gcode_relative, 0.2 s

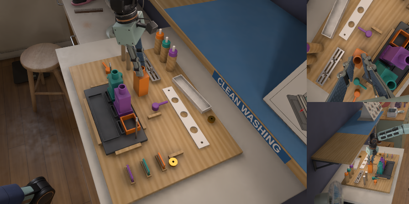R 647 18 138, 12 -22 -97, -87 -49 0, 22. Base. Camera 250 -398 671, 48 41 -78, 72 -69 8

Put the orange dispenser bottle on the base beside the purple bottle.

G91 G1 X-0.4 Y-0.9 Z8.5 A0.0 B0.0 C0.8 S15.9
